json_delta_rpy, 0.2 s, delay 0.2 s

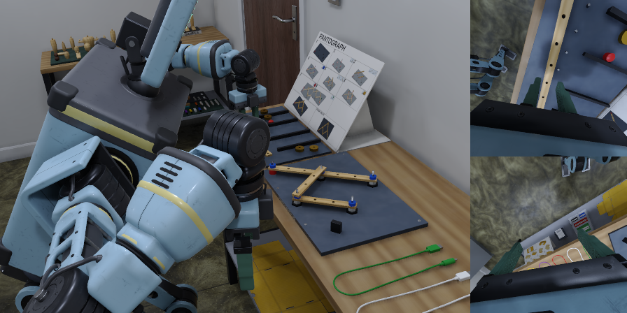R 349 -384 231, 0 0 -100, 0 100 0, 110. L 342 463 62, 0 -1 -100, 89 46 0, 31. Base. Camera 386 -995 744, -6 88 -48, 100 3 -8

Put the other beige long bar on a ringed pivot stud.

{"left": {"position": {"x": 0.4, "y": 0.5, "z": -0.5}}}
